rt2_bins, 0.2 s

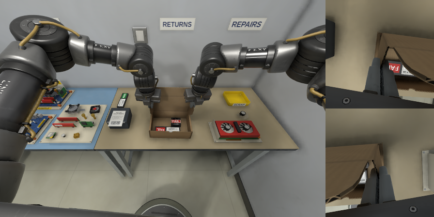R 590 -117 181, 25 3 -97, 19 -98 2, 2. L 574 101 179, 26 0 -97, -6 -100 -2, 2. Base. Head 4 47. Camera 130 6 639, 68 5 -73, 7 -100 0

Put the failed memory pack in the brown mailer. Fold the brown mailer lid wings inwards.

0 120 130 123 133 111 110 255 120 125 123 125 109 147 254 128 128 128 128 128
